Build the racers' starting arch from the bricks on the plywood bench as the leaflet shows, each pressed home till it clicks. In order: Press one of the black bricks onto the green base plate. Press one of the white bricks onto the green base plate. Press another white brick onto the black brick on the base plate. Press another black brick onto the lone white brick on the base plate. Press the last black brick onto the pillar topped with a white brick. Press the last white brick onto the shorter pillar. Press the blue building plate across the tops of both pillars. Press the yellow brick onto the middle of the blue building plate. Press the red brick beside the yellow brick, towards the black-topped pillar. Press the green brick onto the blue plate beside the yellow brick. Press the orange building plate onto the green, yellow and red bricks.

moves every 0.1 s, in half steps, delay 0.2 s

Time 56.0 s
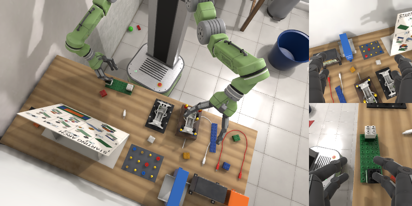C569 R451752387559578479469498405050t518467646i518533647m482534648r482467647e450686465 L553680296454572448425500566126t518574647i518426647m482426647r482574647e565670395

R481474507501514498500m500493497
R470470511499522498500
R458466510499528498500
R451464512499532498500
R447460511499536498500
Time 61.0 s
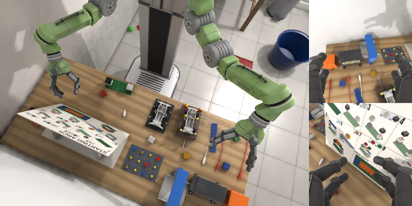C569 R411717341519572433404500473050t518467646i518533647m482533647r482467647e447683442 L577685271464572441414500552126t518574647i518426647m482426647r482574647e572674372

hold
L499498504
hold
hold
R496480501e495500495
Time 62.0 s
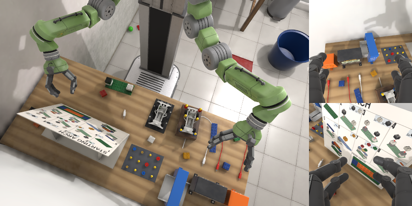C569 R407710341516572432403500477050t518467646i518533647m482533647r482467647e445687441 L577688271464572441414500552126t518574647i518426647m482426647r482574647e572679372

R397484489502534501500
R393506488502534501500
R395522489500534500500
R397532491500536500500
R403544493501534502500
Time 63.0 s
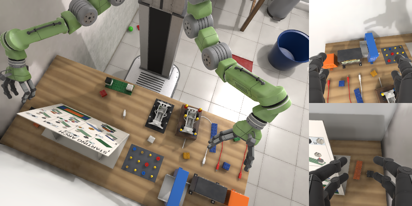C569 R356718335479574436406501533050t518467646i518533647m482533647r482467647e426682427 L577688272464572441414500552126t518574647i518426647m482426647r482574647e572678372

R469596500501512502500
R483590502499506502500
R493578502
R499564502
R503550503
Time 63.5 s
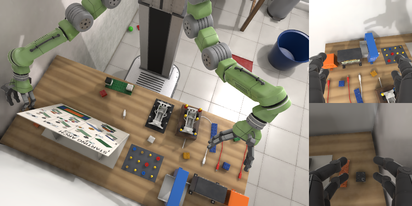C569 R346742334471575440410500543050t518467646i518533647m482533647r482467647e421687423 L577688271464572441414500552126t518574647i518426647m482426647r482574647e572678372

R503536503
R501518502
R501504502
hold
hold
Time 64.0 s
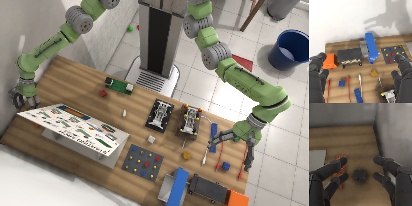C569 R346752334471574440410500543050t518467646i518533647m482533647r482467647e420690422 L577688271464572441414500552126t518574647i518426647m482426647r482574647e572678372

hold
hold
hold
R502500501
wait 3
R497512497
R496528493
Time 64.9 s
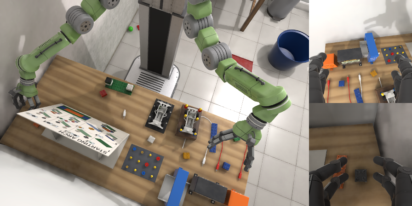C569 R346752334471574440410500543050t518467646i518533647m482533647r482467647e421691422 L577688271464572441414500552126t518574647i518426647m482426647r482574647e572678372

R497534495
R498534499t500502500i500497500m500497500r500503500
R499528502t500508500i500491500m500491500r500508500
R501520502t500506500i500495500m500495500r500505500
R501510502t500509498i500487497m500487497r500514497
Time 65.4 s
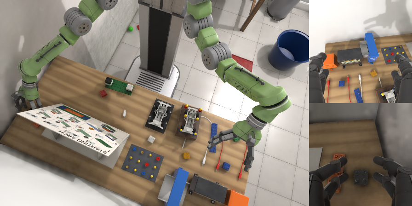C569 R346759332471574440410500543049t518468646i518532647m482533647r482467647e419691420 L577688271464572441414500552126t518574647i518426647m482426647r482574647e572678372

R501506502t500501500i500498500m500498500r500502500
Rt500504500i500496500m500496500r500504500
Rt500503500i500496499m500495499r500505499
R499500502t500516494i500476491m500476491r500524491
Rt500525488i500463481m500463481r500538481
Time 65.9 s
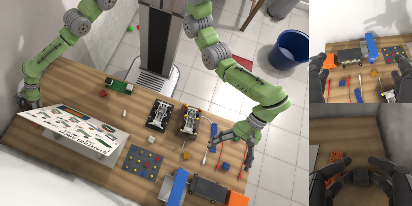C569 R346763332471574440410500543031t518476646i518523646m482524646r482476646e418692419 L577688272464572441414500552126t518574647i518426647m482426647r482574647e572678372

Rt500520491i500471485m500465483r500535483
Rt500488506i500518508m500500501r500499501
R501494502m500500502r500499502
R501480502
R501460502
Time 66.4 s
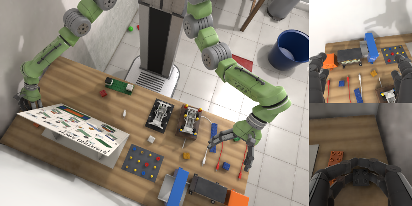C569 R345763332471574440410500543000t518490642i518503639m482521646r482479646e418692419 L577688271464572441414500552126t518574647i518426647m482426647r482574647e572678372

R499438502
R499420502m500498499
R501408502m500497499r500502499
R506402502r500503499
R516398500501494498500
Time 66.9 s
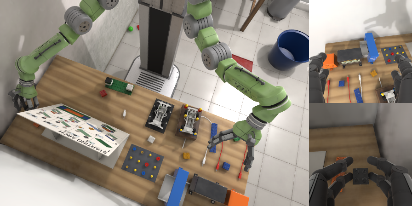C569 R345751332471574440410500543026t518479647i518521647m482523647r482477648e420689421 L577688271464572441414500552126t518574647i518426647m482426647r482574647e572678372

R529398499501490498500m500497499r500503499
R544402497501484498500
R556410498500480500500r500504499
R565422497500476500500m500496499
R571434498501474498500
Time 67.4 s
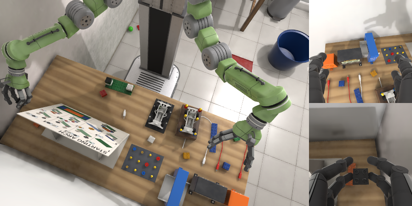C569 R352724332475574438407500537026t518479647i518521647m482522647r482477647e423683424 L577688271464572441414500552126t518574647i518426647m482426647r482574647e572678372

R579442498501472498500
R591446499501468498500r500505498
R599452500501464498500
R603460503501462498500m500495498
R606472506499460498500
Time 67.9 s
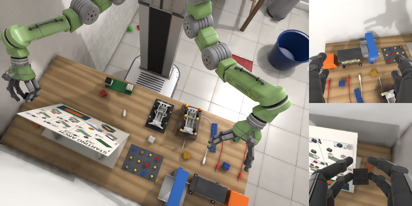C569 R372706331490574434401500514026t518479647i518521647m482522647r482478647e430678427 L577688271464572441414500552126t518574647i518426647m482426647r482574647e572678372

R607482510499460498500
R606490514501458498500r500505499
R605498518501458498500m500495499
R605506524501460498500r500506499
R604516528501460498500
